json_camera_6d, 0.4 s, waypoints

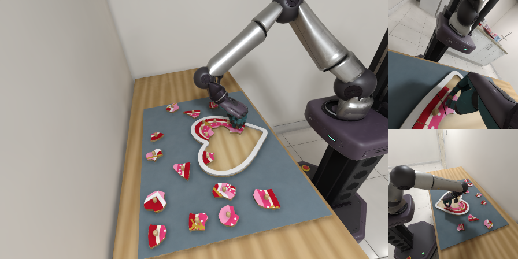R 173 -18 801, 13 76 64, 93 12 -34, 1, tips 15 35 125, 16 58 127, 7 44 65, -10 42 58, -21 41 52. Base. Camera 561, -11 -76 -64
{"arm": {"position": [0.173, -0.018, 0.801], "rotation": [0.339, -0.638, 0.692, 0.932, 0.125, -0.341], "gripper": 0.001, "thumb": [0.015, 0.035, 0.125], "index": [0.016, 0.058, 0.127], "middle": [0.007, 0.044, 0.065], "ring": [-0.010, 0.042, 0.058], "little": [-0.021, 0.041, 0.052]}, "base": [0.000, 0.000, 0.000]}

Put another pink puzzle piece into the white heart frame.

{"arm": {"position": [0.172, -0.024, 0.796], "rotation": [0.339, -0.638, 0.692, 0.932, 0.125, -0.341], "gripper": 0.014, "thumb": [0.015, 0.024, 0.125], "index": [0.015, 0.069, 0.126], "middle": [0.007, 0.044, 0.067], "ring": [-0.010, 0.042, 0.060], "little": [-0.021, 0.041, 0.054]}, "base": [0.000, 0.000, 0.000]}
